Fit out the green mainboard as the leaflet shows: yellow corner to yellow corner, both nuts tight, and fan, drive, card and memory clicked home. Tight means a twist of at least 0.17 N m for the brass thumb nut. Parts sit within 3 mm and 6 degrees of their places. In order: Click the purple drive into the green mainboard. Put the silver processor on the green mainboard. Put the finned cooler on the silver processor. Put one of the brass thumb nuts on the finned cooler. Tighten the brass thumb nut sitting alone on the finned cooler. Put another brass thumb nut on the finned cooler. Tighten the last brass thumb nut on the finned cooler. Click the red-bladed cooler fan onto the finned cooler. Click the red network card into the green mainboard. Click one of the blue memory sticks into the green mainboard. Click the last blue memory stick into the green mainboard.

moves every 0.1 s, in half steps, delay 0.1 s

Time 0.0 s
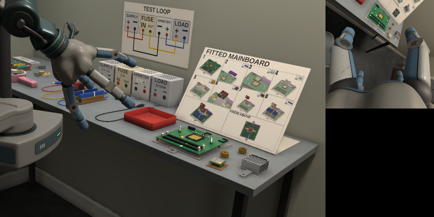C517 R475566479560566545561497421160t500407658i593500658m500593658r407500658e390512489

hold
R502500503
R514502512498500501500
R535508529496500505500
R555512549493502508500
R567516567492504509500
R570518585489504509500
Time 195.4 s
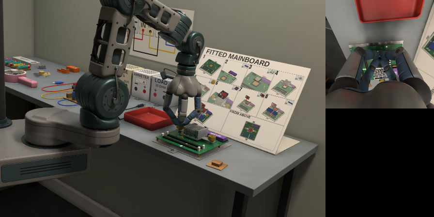C517 R526607563501600500600499491007t500487654i513500654m500513654r487500654e476511520

R500510500498610501500t500505498i491500495m500490495r509500495
R500510500500608500500t500506497i490500494m500489494r510500494
R500510500500572500500i488500494m500488494r511500494
Rt500507497i487500493m500487493r513500493
Rt500508496i486500492m500486492r514500492
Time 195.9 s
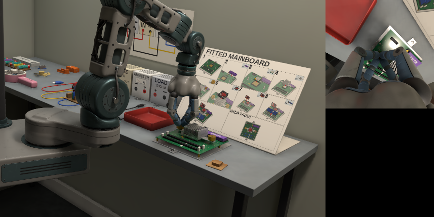C517 R526607564500600500571500429007t500487654i513500654m500513654r487500654e477511521

R500508500500502500500i485500491m500485491
R500510500500508500500t500509495i484500491m500484491r516500491
R500510500500542500500t500510495i483500490m500483490r517500490
R500508500500576500500t500510494i482500489m500482489r518500489
R500508500498596501500t500511494i481500488m500481488r519500488
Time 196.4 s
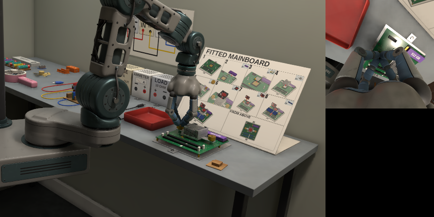C517 R526607564501600500549500413006t500487654i512500654m500513654r487500654e476511521

R500508500498594501500t500512493i480500487m500480487r520500487
R500508500500560500500
R500508500500524500500t500513493i478500486m500478486r522500486
Rt500514492i477500485m500477485r523500485
Rt500514491i476500484m500476484r524500484
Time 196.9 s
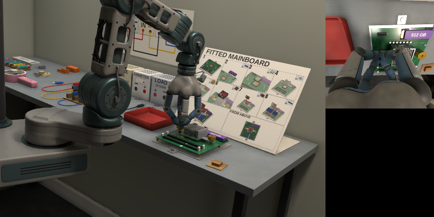C517 R526607564500600500508500400006t500488654i512500654m500513654r487500654e476511522

hold
R500504500t500509494i483500489m500483489r517500489
R500500500t500499500i497500498m500497498r503500498
R500490500t500492503i507500503m500507503r493500503
R500482500t500491504i509500504m500509504r491500504
R500484500i510500504
Rt500497501i505500502m500505502r495500502
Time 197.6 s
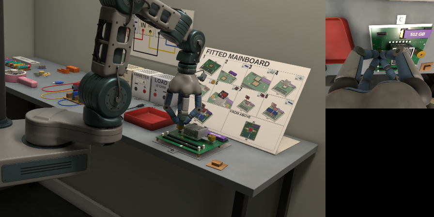C517 R526605564500600500508500400019t500480657i518500657m500518657r481500657e475511521

Rr499500500
hold
R500494500t500495500i506500500m500505500r495500500
R500466500502500499500
R497436502505498496500i505500500
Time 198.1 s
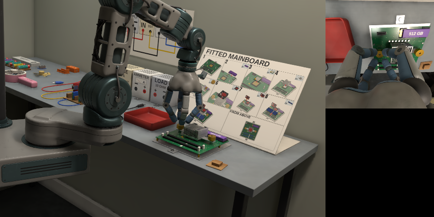C517 R526600564501600500507500400031t500475657i525500658m500525658r475500658e474511520

R483416518510494490500
R469414542517490482500
R451436568523486477500e454504450
R438464583527482477500
R432486592531480478500
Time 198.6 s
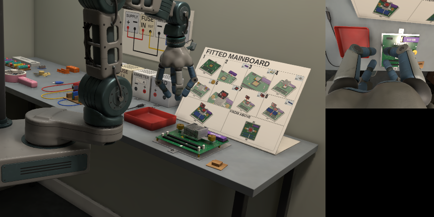C517 R517584577516597517519514403033t500474658i527500658m500526658r474500658e462511509

R430496596534478482500
R430502596533478487500
R430502596533476490500
R431502598526474495500
R433502600519474498500
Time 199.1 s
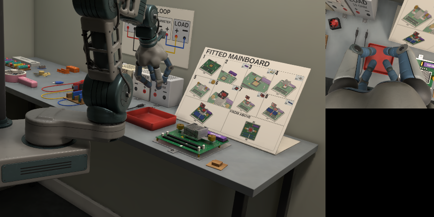C517 R497583605519585549542538418033t500474658i527500658m500526658r474500658e464514505

R433502600514474502500
R433502600511474504500
R434500598509476506500
R434502598508478504500
R434508598507480500500
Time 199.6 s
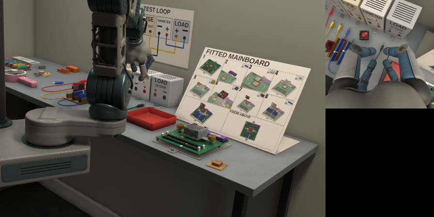C517 R480583629506581558556545431033t500474658i527500658m500526658r474500658e468511522

R436514594506484495500
R446528581505488494500
R457544563504490492500
R478552534502492493500
R493552510
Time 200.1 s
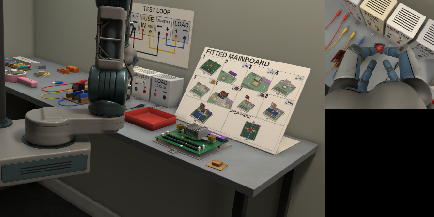C517 R467592648503579561566544439033t500474658i527500658m500526658r474500658e467510542

R502532499502498499500
hold
R502502499
hold
hold
hold
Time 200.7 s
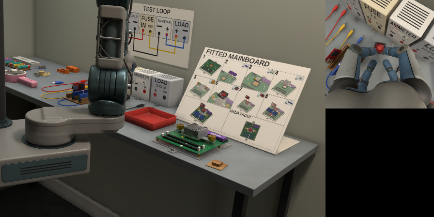C517 R467596648503579561567544440033t500474658i527500658m500526658r474500658e467510544

R501518524t500512500i487500500m500488500r513500500
R502538549
R503546556t500505500i495500499m500496499r504500499
R504540548t500510495i485500492m500484492r515500492
R502532536t500502499i497500499m500497499r503500499
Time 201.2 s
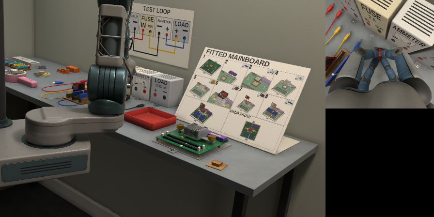C517 R468605659503579561567544440007t500486656i513500655m500513655r487500655e466512558

R502530526t500512494i482500491m500482491r518500491
R500528513t500513494i480500489m500480489r520500489
R500522507t500507497i489500494m500488494r512500494
R501514504t500499501i499500500m500499500r501500500
Rt500498501i501500501m500501500r499500501
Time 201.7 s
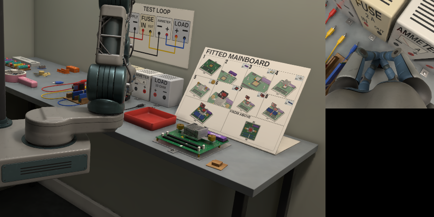C517 R468611662503579561567544440003t500489656i510500655m500511655r490500655e466514566

hold
hold
R499506498t500501500i498500499m500498499r502500499
R499514498e504508505
R499512488
R499504478
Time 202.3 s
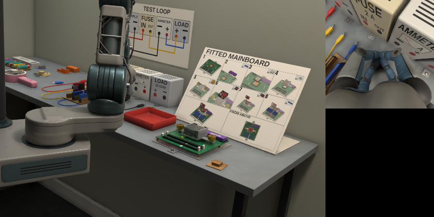C517 R468613662503579561567544440006t500487657i512500656m500512656r489500656e466515566

R497502472
R496502475
R498502474
R497502477
R498502484
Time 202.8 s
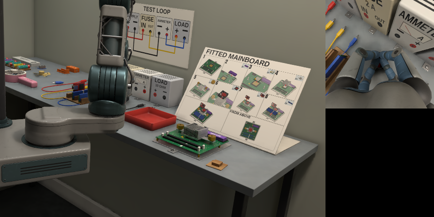C517 R467613655503579562567544440006t500487657i512500656m500512656r489500656e467514560

hold
hold
hold
R500484500496498498500t500498500i501500500m500501500r499500500
R500466500492496496500t500488501i513500502m500512502r487500502
